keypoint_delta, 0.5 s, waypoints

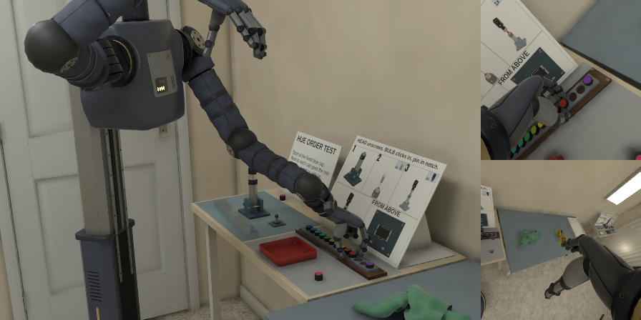R -18 101 1239, 0 100 0, 92 0 -39, 96, tips 15 -12 123, 21 106 124, 4 106 125, -13 107 122, -28 104 102. L 271 674 1551, 4 100 1, -98 4 -21, 32, tips 15 -24 124, 23 -71 125, 6 -70 125, -10 -40 64, -21 -39 58. Base. Camera 705, -1 25 97, 100 4 0

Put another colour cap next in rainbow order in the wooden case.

R500500500 L497487498505499502497499499t500500500i500501500m500500500r500499502l500500500 B500500500
